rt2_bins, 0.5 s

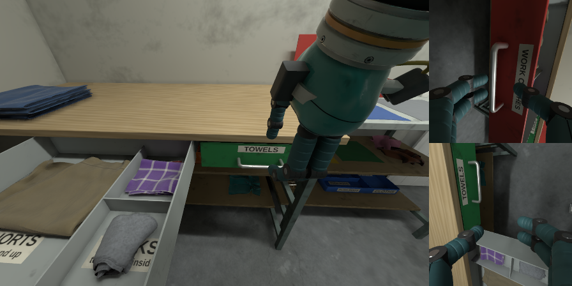R 389 -97 920, 42 3 -91, -91 -2 -42, 46, tips 0 -32 145, 12 31 146, -12 31 146. L 147 389 766, 82 -3 -57, 57 -2 82, 34, tips 0 26 145, 12 -25 147, -12 -25 147. Base. Head 0 33. Camera 197 0 1055, 84 0 -54, 0 -100 0

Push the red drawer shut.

0 128 128 128 128 128 128 162 128 128 128 128 128 128 128 128 128 134 128 112 128 137 127 184 128 128 128 128 128 128 128 128 128 128 128 128 128 128
